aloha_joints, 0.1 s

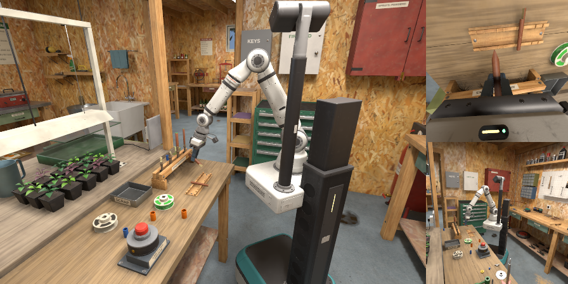R joints -57 23 121 12 20 -1, 322 427 898, 9 27 -96, -74 66 12, 14. Torso joints 466. Base. Camera -723 744 1401, 87 -36 -35, -38 -92 -1
[-0.989, 0.402, 2.114, 0.212, 0.349, -0.023, 0.13, 0.466, 0.000, 0.000, 0.000]

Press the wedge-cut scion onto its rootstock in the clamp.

[-1.014, 0.354, 2.176, 0.263, 0.134, -0.063, 0.00, 0.466, 0.000, 0.000, 0.000]
